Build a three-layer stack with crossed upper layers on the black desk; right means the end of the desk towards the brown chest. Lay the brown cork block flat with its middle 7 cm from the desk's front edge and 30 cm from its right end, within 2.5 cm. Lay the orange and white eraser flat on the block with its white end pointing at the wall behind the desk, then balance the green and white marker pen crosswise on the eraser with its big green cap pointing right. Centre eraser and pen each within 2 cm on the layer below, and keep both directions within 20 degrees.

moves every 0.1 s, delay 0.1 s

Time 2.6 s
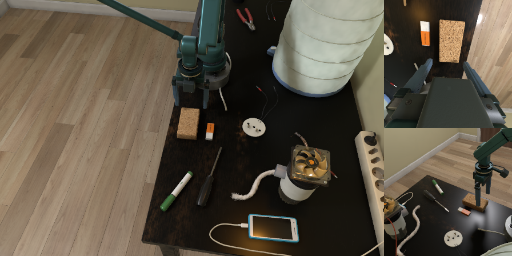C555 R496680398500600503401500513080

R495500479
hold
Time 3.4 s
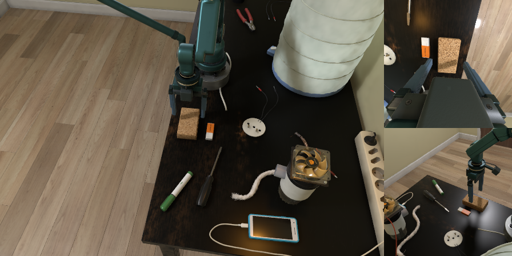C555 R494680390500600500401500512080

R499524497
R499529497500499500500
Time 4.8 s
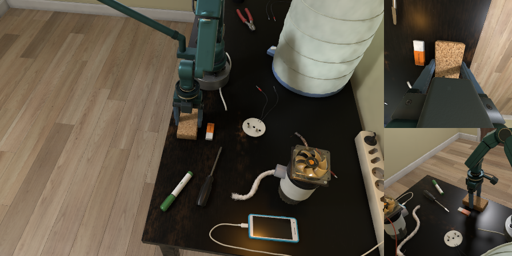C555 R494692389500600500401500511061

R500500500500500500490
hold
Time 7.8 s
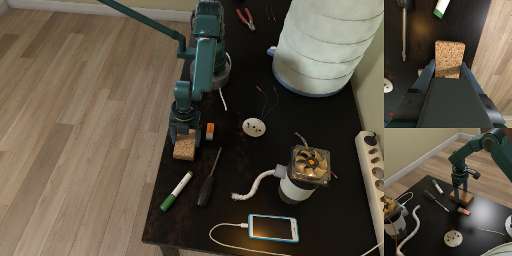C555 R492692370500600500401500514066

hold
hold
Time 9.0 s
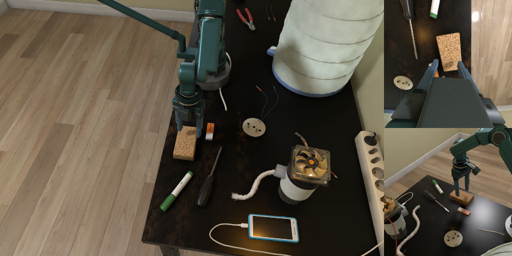C555 R496680373500600500410500544040

R516499517500555499500
R516500517500556499500
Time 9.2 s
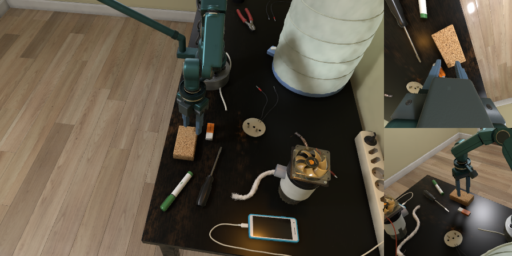C555 R498679376499600500426500567036

R516500517500556499500
R517501518500555499500
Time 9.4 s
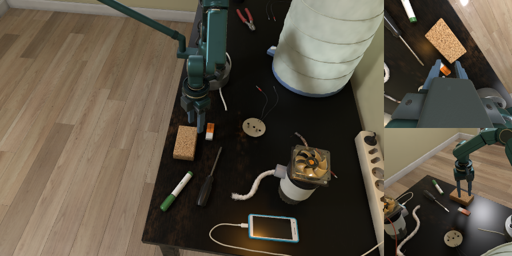C555 R500679378500600500448500585036

R518503519500553500500
R518507519500542500500
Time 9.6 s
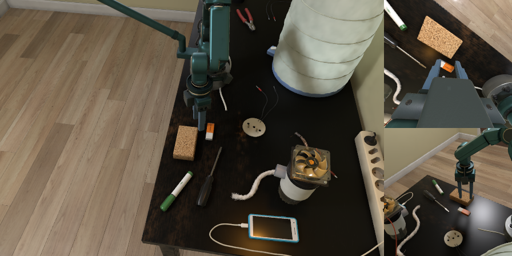C555 R503679381500600500474500597036

R516510517500529500500
R511509512
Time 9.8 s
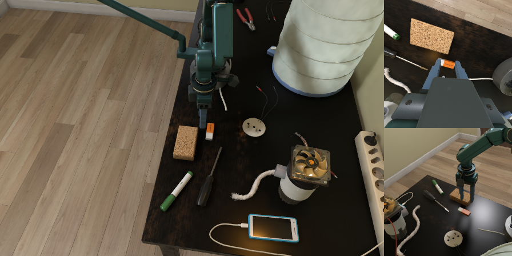C555 R506680384500600500500500600036

hold
R503503503
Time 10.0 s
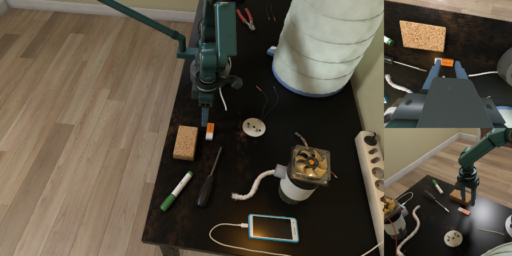C555 R508682386499600500511501599036

hold
hold
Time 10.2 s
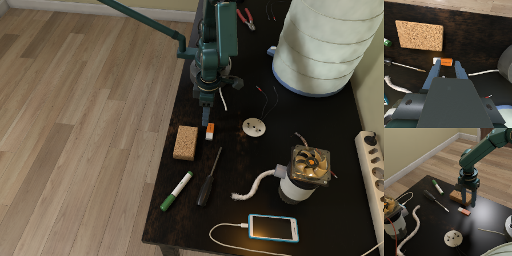C555 R508682387500600500513500599036

hold
R503500496500501500540
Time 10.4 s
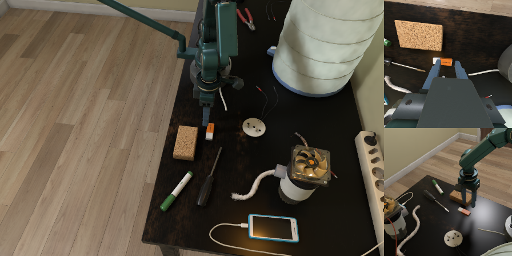C555 R508682387500600500513500599036

R507501491500501500540
R509505487500501500532
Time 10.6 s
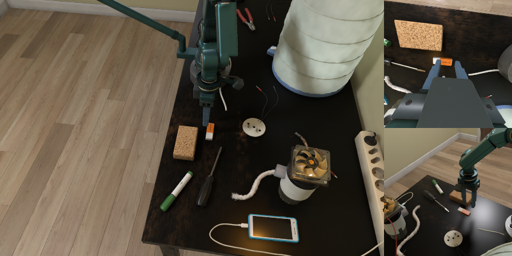C555 R508682387500600500513500599048

R509510486500501500500
R507517489
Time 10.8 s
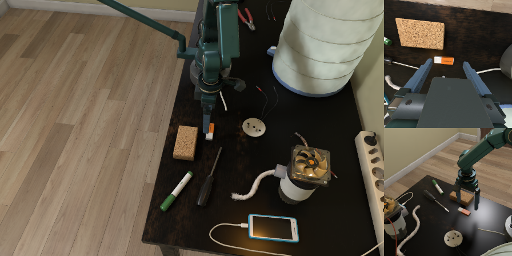C555 R510683385500600500514500599080

R505523492
R503525496
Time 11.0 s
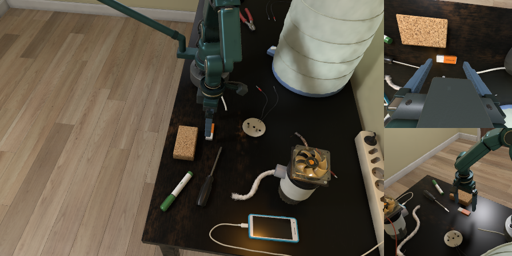C555 R511685383500600500515500599080

R501524498
R500519500
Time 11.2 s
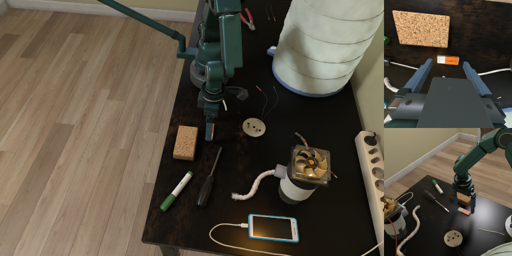C555 R512689382499600500515500599080

R500513500
hold
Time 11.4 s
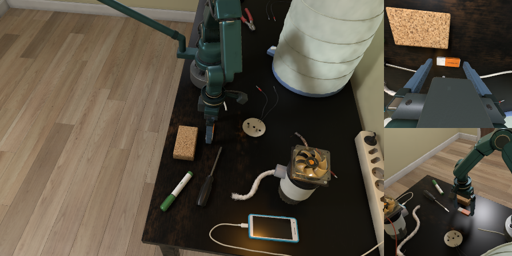C555 R512692382500600500515500599080

hold
hold
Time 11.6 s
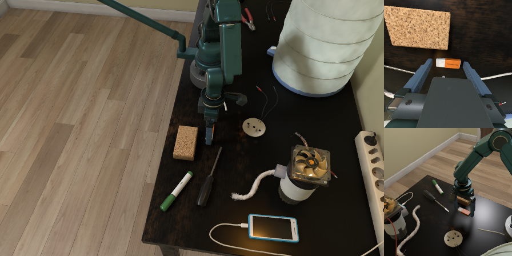C555 R512694382500600500515500599080

R500500500500500500460
R500500500500500500460
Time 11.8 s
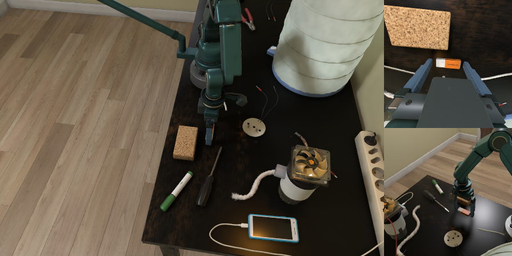C555 R512694382500600500515500599080

R500500500500500500460
R500500500500500500490
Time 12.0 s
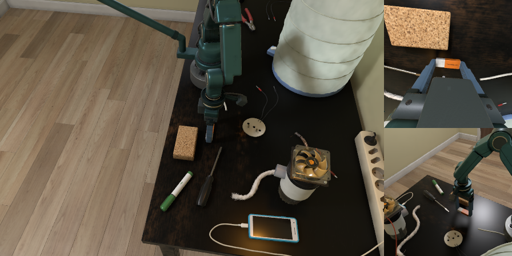C555 R512694382500600500515500599061

R500500500500500500490
R500500500500500500490
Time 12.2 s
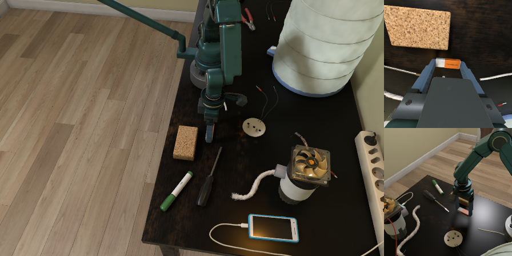C555 R512694382500600500515500599061

hold
hold
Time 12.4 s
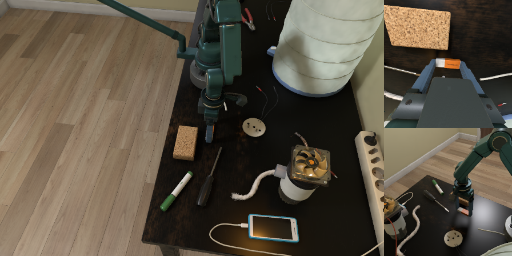C555 R512694382500600500515500599061

hold
hold
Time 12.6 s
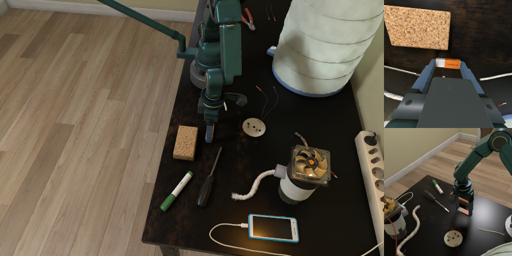C555 R512694382500600500515500599061

R500491500
R500481500
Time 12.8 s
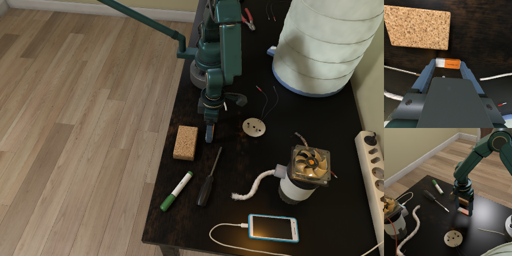C555 R512694382500600500515500599061

R497469498500495500500
R494463497500489500500
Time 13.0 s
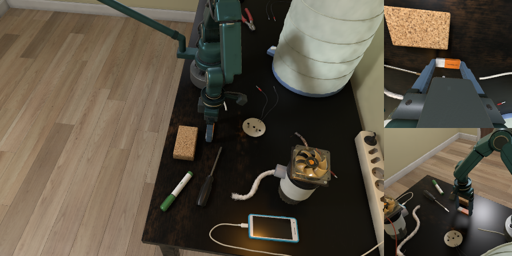C555 R512692382500600500515500599061

R489467494501475500500
R485475491501463500500
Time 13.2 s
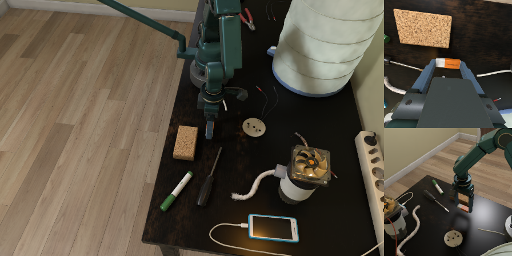C555 R511687382500600500511500599061

R483485489501453500500
R481492489500448500500
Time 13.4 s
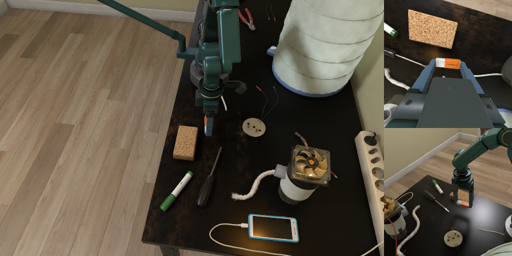C555 R509682381500600500495500600061

R481496489500445500500
R480498489500444500500
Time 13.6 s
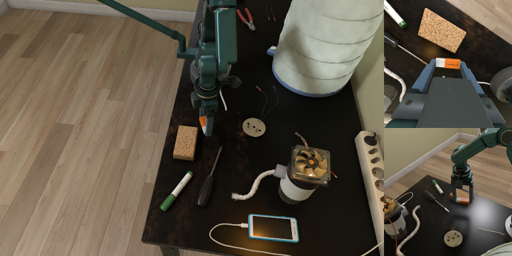C555 R507680379500600500470500595061

R481499488500444501500
R480500488500445501500
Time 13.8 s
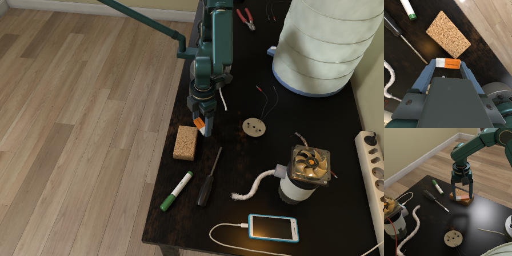C555 R504680377500600500444500583061

R479501487499445501500
R478502486500447500500
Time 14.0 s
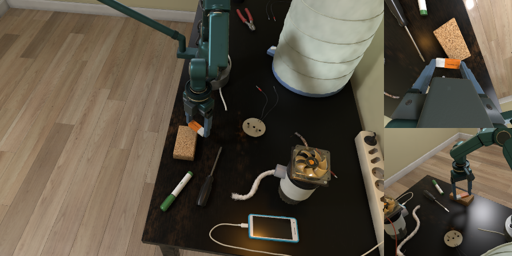C555 R501680375500600500423500563061

R478505486500458500500
R479508487500471500500
